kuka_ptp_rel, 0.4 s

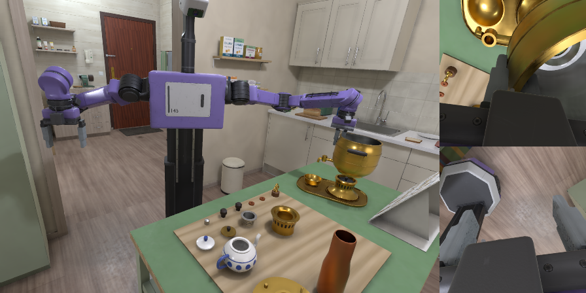R joints 142 115 55 132 -35 -149 83, 320 -428 285, 0 0 -100, 0 -100 0, 94. L joints 115 115 80 86 -54 -130 154, 257 702 261, -2 -2 -100, 70 72 -3, 15. Torso joints 838. Base. Camera 1160 -67 578, -92 20 -34, 19 98 6

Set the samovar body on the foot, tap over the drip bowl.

R: PTP_REL {A1 -0.15, A2 0.25, A3 0.25, A4 0.11, A5 0.11, A6 -0.19, A7 0.00}
L: PTP_REL {A1 0.62, A2 2.27, A3 -2.54, A4 0.41, A5 -3.32, A6 3.64, A7 -3.29}
L: GRIP(0.0)
